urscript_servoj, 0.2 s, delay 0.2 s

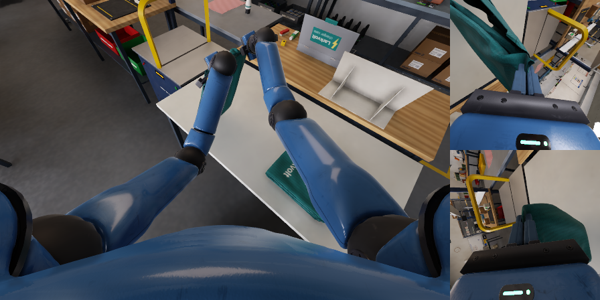R joints -7 64 41 9 -52 -119, 907 -88 385, 77 21 -60, -46 -46 -76, 6. L joints -23 43 83 -31 -82 -41, 761 56 385, 76 24 -60, 46 46 76, 7. Torso joints 736. Base. Head 0 60. Camera 98 1 846, 50 0 -87, 0 -100 0
servoj([-0.1204, 1.1120, 0.7176, 0.1527, -0.9072, -2.0792]) # right
rq_move(238) # right
servoj([-0.3950, 0.7548, 1.4513, -0.5438, -1.4337, -0.7157]) # left
rq_move(237) # left
set_torso([0.736])
set_base([0.000, 0.000, 0.0000])
set_head([0.0016, 1.0456])

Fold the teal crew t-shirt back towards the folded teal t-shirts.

servoj([-0.0995, 1.0526, 0.7417, 0.2068, -0.9172, -2.1427]) # right
rq_move(244) # right
servoj([-0.4165, 0.6964, 1.4439, -0.5562, -1.4069, -0.6594]) # left
rq_move(239) # left
set_base([0.000, 0.000, 0.0001])
